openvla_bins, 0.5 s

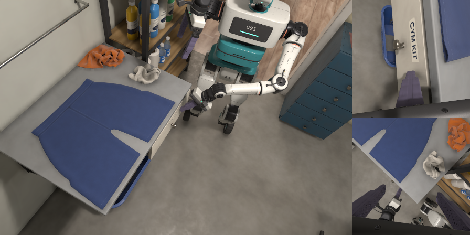R 27 -317 1044, -32 55 77, -14 -84 53, 128. L 35 -49 1355, -69 34 64, -67 -64 -39, 0. Base. Camera 1201, 12 -54 -83

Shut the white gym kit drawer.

128 128 128 128 128 128 255 122 125 129 128 129 128 0 128 128 128
